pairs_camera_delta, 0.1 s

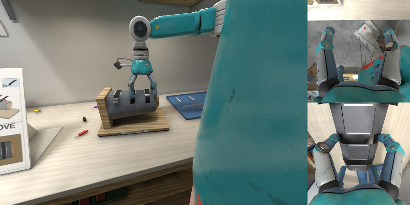R -46 -47 449, 0 89 45, 61 -35 71, 110, tips 0 -62 123, 61 0 123, 0 61 123, -61 0 123. L -212 -114 43, 0 89 45, 51 -39 77, 126, tips 0 73 123, 73 0 123, 0 -73 123, -73 0 123. Base. Head -59 27. Camera 1178, 0 -89 -45

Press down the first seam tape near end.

R: position x=-3 y=-13 z=-7 grip=+1 thumb thumb_x=+0 thumb_y=+0 thumb_z=+0 middle middle_x=+0 middle_y=+0 middle_z=+0 ring ring_x=+0 ring_y=+0 ring_z=+0 | L: position x=+0 y=+0 z=+0 | base forward=+0 left=+0 turn_left=+0.0
